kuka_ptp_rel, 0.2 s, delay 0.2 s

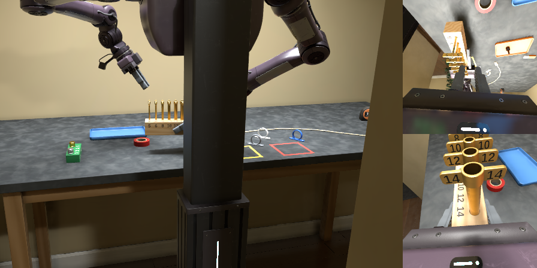R joints 31 46 -77 91 -21 13 -150, 405 -23 96, 15 83 -53, 98 -18 0, 50. L joints 79 41 -94 87 -62 24 28, 479 79 244, -19 -55 -81, 94 -34 0, 19. Torso joints 944. Base. Camera -1028 300 543, 91 -27 -31, -27 -96 2

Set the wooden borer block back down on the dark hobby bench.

R: PTP_REL {A1 0.94, A2 -6.65, A3 -1.26, A4 -6.86, A5 0.16, A6 0.44, A7 -0.91}
R: GRIP(39.8)
L: PTP_REL {A1 -0.04, A2 0.17, A3 0.06, A4 0.36, A5 0.04, A6 -0.16, A7 0.15}
